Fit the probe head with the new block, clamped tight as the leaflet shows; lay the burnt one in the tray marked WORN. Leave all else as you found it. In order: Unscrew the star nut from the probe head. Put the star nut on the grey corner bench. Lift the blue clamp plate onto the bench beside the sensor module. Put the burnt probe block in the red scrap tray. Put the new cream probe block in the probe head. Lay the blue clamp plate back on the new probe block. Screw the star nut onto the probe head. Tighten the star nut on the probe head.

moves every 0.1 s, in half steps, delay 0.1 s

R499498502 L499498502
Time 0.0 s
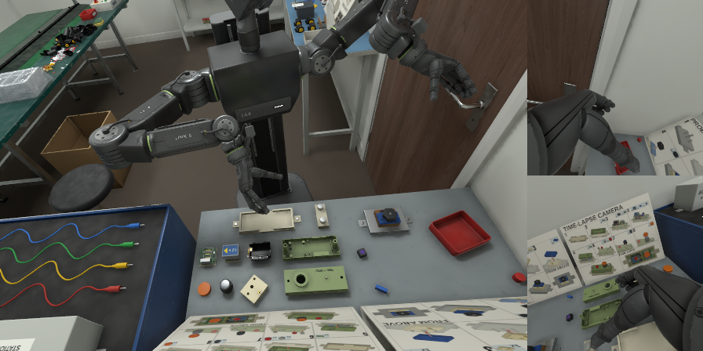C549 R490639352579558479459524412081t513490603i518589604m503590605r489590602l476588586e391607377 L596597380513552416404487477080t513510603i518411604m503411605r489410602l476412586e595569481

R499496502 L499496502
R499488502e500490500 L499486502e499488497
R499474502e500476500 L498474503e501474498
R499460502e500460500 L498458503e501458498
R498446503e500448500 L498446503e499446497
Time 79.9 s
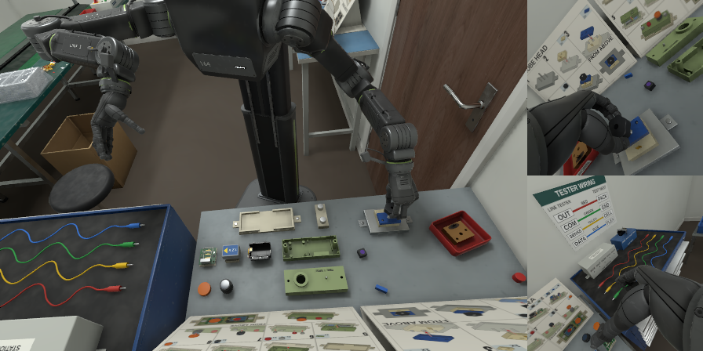C549 R411591360550558435414524456081t513490603i518589604m503590605r489590602l476588586e347560440 L570667352500600500493500600032t512484605i520440605m505439605r492463547l482465542e560623449

L500500500
L501502498
L499504497498498499500
L500506500
L499510502
L499512502
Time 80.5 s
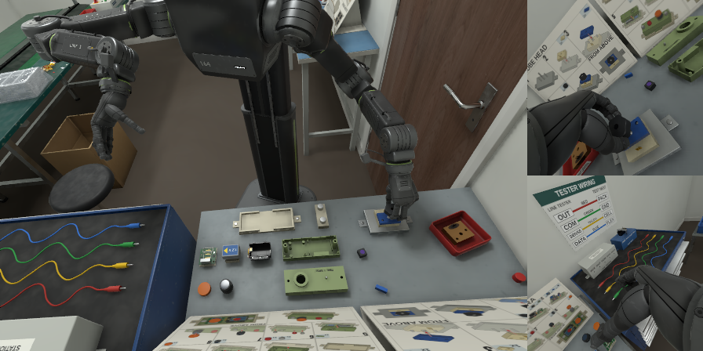C549 R411591360550558435414524456081t513490603i518589604m503590605r489590602l476588586e347560440 L570668351500600500492500600032t512484605i520440605m505439605r492463547l482465542e559623449

L499514502
L499514502
L501514503
L501514503
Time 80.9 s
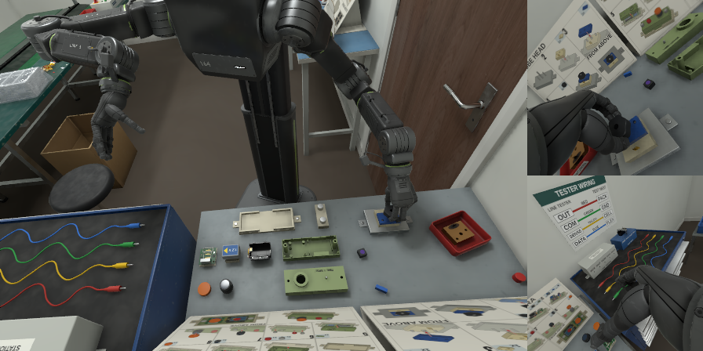C549 R411591360550558435414524456081t513490603i518589604m503590605r489590602l476588586e347560440 L570670351501600499492501600032t512484605i520440605m505439605r492463547l482465542e559624449

L501514503500510500500t502486497
L499510502500536500500
L501504503500562500500e566448485
L501500503500582500500
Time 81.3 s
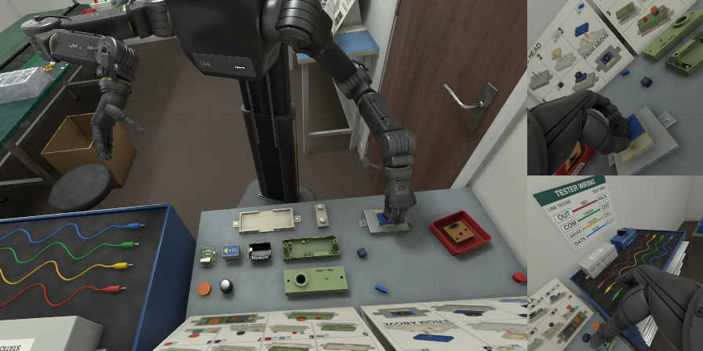C549 R411591360550558435414524456081t513490603i518589604m503590605r489590602l476588586e347560440 L570673351501600499497501600032t512484605i520440605m505439605r492463547l482465542e560623448

L502500501500592500500
L502500501499596502500t501485497m500507498e564448450
L502498501499588502500t501483496i499508498m500508498
L500498500499564502500t501481496i499509498
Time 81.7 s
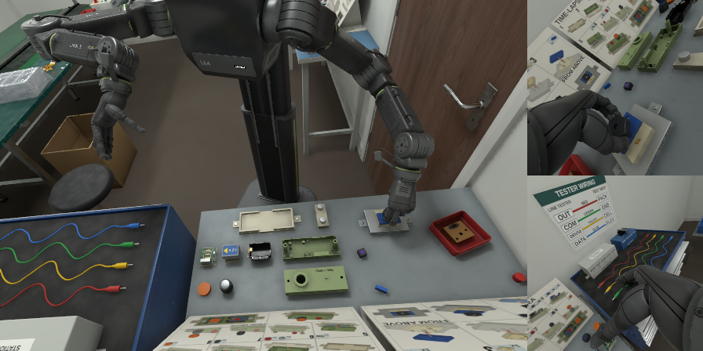C549 R411591360550558435414524456081t513490603i518589604m503590605r489590602l476588586e347560440 L570673352501600500541500591032t513484604i520440606m505439605r492463547l482465542e572613443

hold
Lt500481496
hold
hold
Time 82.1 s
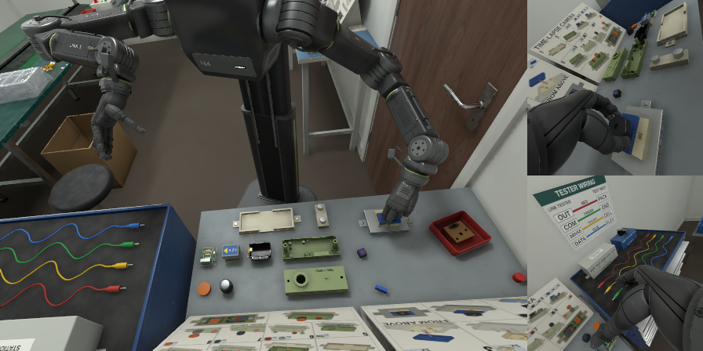C549 R411591360550558435414524456081t513490603i518589604m503590605r489590602l476588586e347560440 L570673351500600499564500576031t514484605i519440605m505440605r492463547l482465542e575611438

hold
Lt499487498i500506499m500505499
Lt500497500i500501500m500501500
Lt500501500i500499500m500499500
Lt500501500i500498500m500498500
Lt500501500i500498500m500498500
Lt500502500i500497500m500497500
Lt500506500i500493500m500493500r500500501l500500501
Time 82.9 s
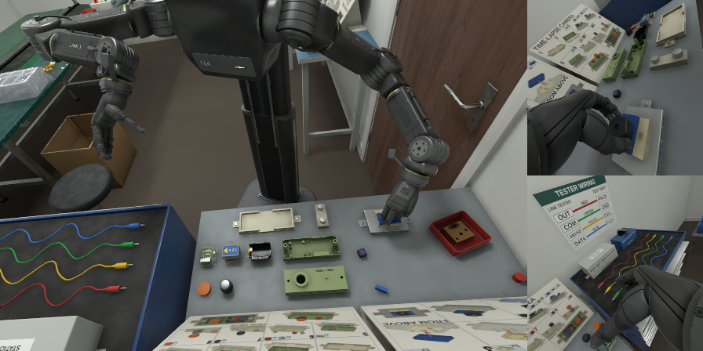C549 R411591360550558435414524456081t513490603i518589604m503590605r489590602l476588586e347560440 L570673351500600499565500576036t514487605i520438606m505438605r492463547l482465542e575611438

Lt499508499i500492500m500492500r500503503l500501503
Lt499505500r500501503l501502505
Lt499501500r500502506l500501503
L500498504500488500500t499499500
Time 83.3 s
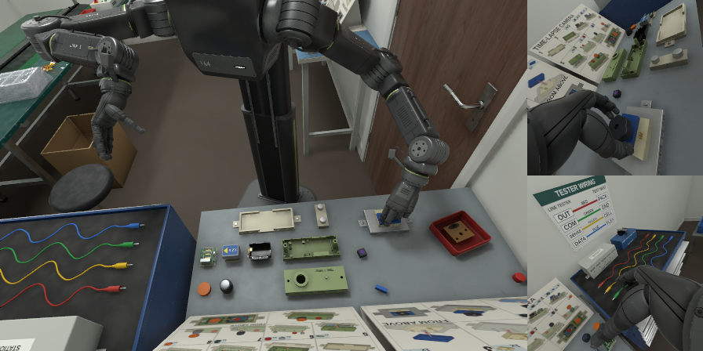C549 R411591360550558435414524456081t513490603i518589604m503590605r489590602l476588586e347560440 L570673351500600499565500576051t513493605i520430606m505430605r492465550l482466546e575611438

L500500504500452500500r500500503l501501502
L500500504500412500500r500500502l501501503e464526553
L498498503500384500500r500500502e433552562
L499496502497370501500
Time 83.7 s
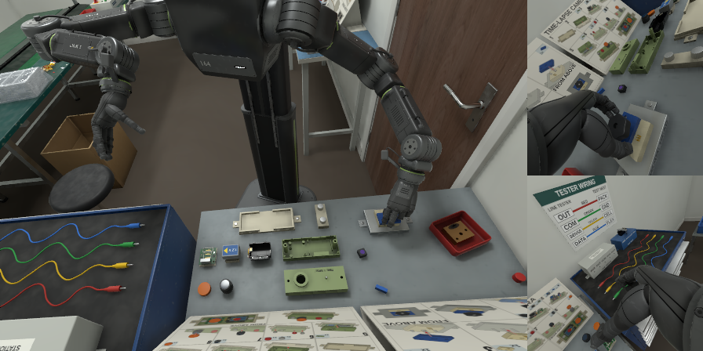C549 R411591360549558435414524456081t513490603i518589604m503590605r489590602l476588586e347560440 L570673352500600501543499590050t513492605i520429606m505429605r492466554l482467548e573612442

L498494499496366500500l500500501
L499496502496374500500l500500501
L497498512498410499500
L490500520498448499500e438534513
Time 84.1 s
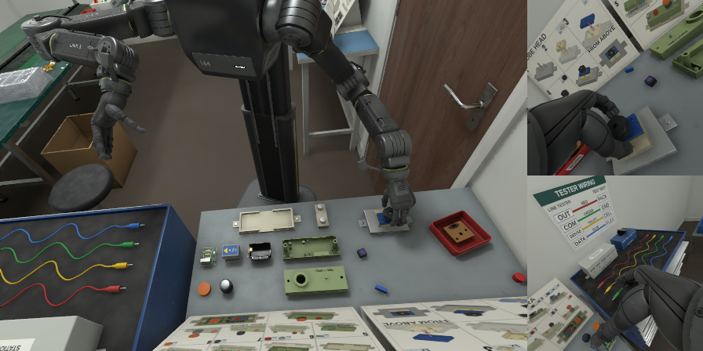C549 R411591360549558435414524456081t513490603i518589604m503590605r489590602l476588586e347560440 L570673352499600500477500597050t513492605i520429606m505429605r492466555l482467550e557625448

L472502518e474510515
L455502515e488502516
L446500523e493494526
L447500540m501504500e502480542
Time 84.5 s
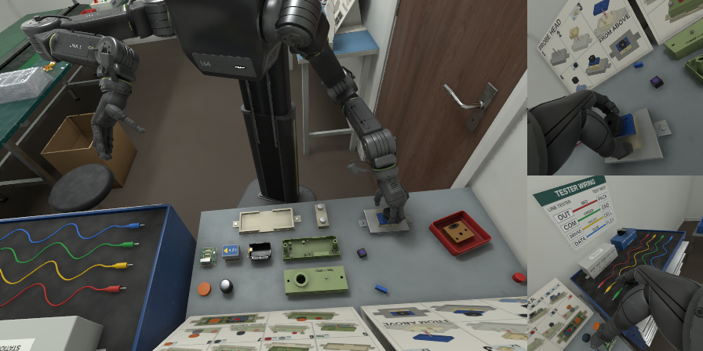C549 R411591360549558435414524456081t513490603i518589604m503590605r489590602l476588586e347560440 L566673354500600499462501593053t513492605i520429606m504424606r492466555l482467550e549629450

L466502561m501509500e522458559
L497502573m500513499e530448566
L532502570m498515499e536446556
L563502551m496514499
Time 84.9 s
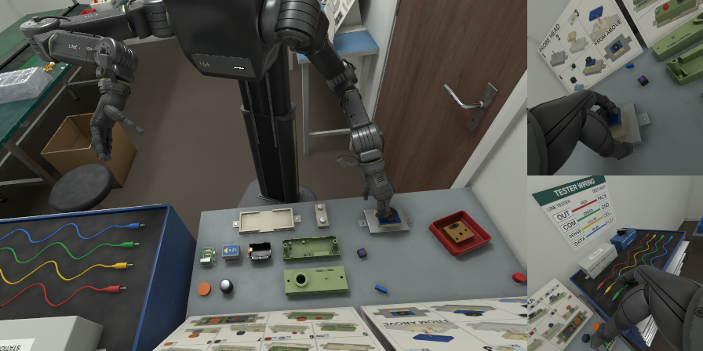C549 R410591360550558435414525456081t513490603i518589604m503590605r489590602l476588586e347560440 L560673361500600498463502593052t513492605i520429606m510425605r492466555l482467550e551625458

L582506520m495508499
L579508483
L553502453m499496501
L524500435i500493500m500494501
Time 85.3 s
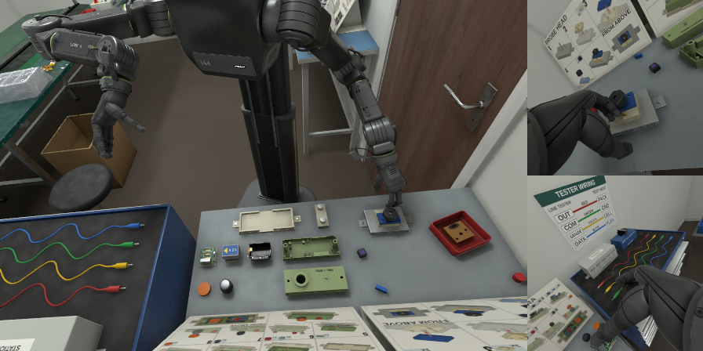C549 R411591361550558435414524456081t513490603i518589604m503590605r489590602l476588586e347560440 L572673365500600499462501593043t513492605i519436605m505436604r492466555l482467550e557619461

L489500434i502490500m500494501
L462500443i502489500
L442498461i503492499m500498500
L434498485i503499500
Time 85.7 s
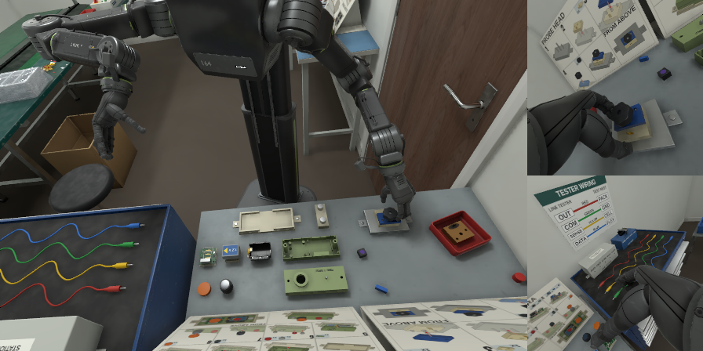C549 R411591360549558435414524456081t513490603i518589604m503590605r489590602l476588586e347560440 L571674355500600499462501592052t513492605i518424605m505430605r492466555l482467550e559621453

L433496513i502502500
L443498538i501504501m501504500
L466500561i500504500m501508499
L497500573i499503500m500512499
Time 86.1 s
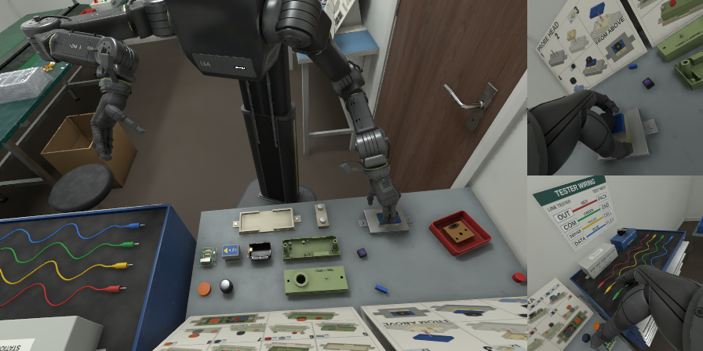C549 R411591360549558435414524456081t513490603i518589604m503590605r489590602l476588586e347560440 L562674356500600499462501593056t513492605i521427605m506420606r492466555l482467550e555625453

L533500568m498514499
L563500551m497513499
L583504519m495507500e527476505
L579506483
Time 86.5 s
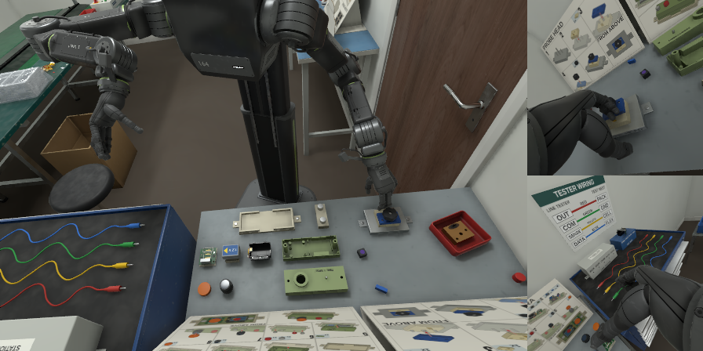C549 R410591361550558435414525456081t513490603i518589604m503590605r489590602l476588586e347560440 L565673366500600499463501593047t513492605i520430605m507436604r492466555l482467550e554620462

L553504453m498497501
L524502435i500493500m499494501
L489502434i502490500m500494501
L462500443i502489500
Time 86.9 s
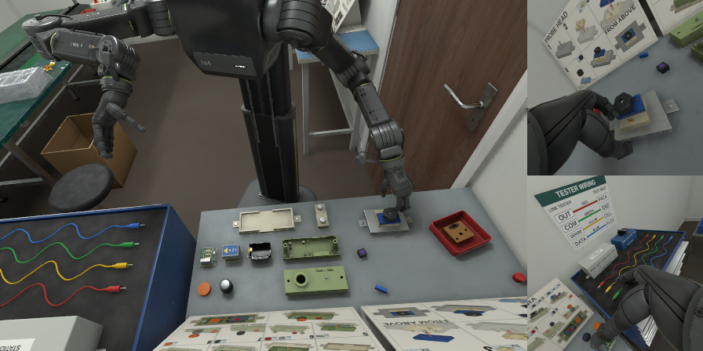C549 R411591360550558435414524456081t513490603i518589604m503590605r489590602l476588586e347560440 L574674360500600499462501592046t513492605i517435605m505432605r492466555l482467550e559619457

L442498461i504492500
L434498485i504499500
L433496513i502502500
L442498539i500504500m501504499
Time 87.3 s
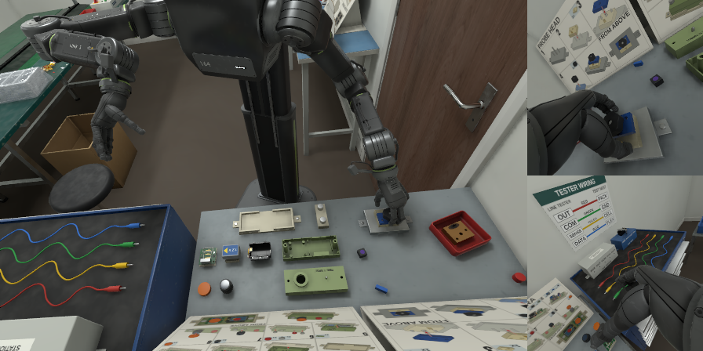C549 R411591359549558435414524456081t513490603i518589604m503590605r489590602l476588586e347560440 L566674354500600499462501592055t513492605i521425605m504424606r492466555l482467550e557624451

L466498561m501508499
L497500573i499503500m500512498
L533500568m498513498
L563500551m497512499
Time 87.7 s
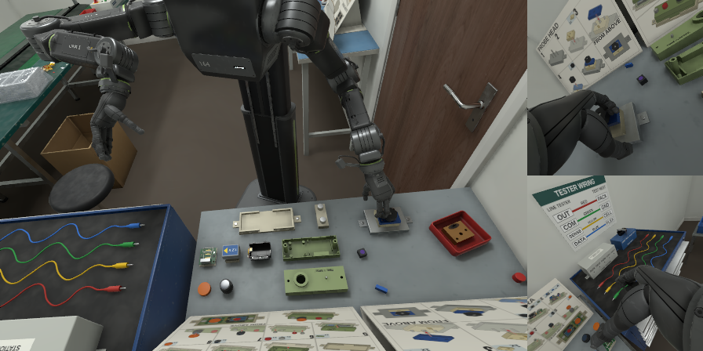C549 R410591360550558435414525456081t513490603i518589604m503590605r489590602l476588586e347560440 L560674361500600499463501593052t513492605i520429605m510426605r492466555l482467550e552624458

L583500519m495506500
L579502483m498499501
L555502454m498496501
L526502436i500493501m499495501
